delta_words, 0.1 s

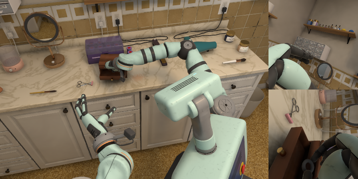R -140 713 878, 7 83 56, -95 -12 30, 12, tips 14 19 91, 15 50 92, 5 37 56. L -124 460 406, 11 13 99, 91 39 -15, 81, tips 13 10 103, 18 -89 104, 3 -89 105. Camera 808, -2 70 71, 100 3 0

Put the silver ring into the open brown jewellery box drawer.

R left 15 down 16 away 9 tipaway 1 ccw 5 tipright 1 close 12t500503498i501494497m500500500 L right 0 tipaway 0
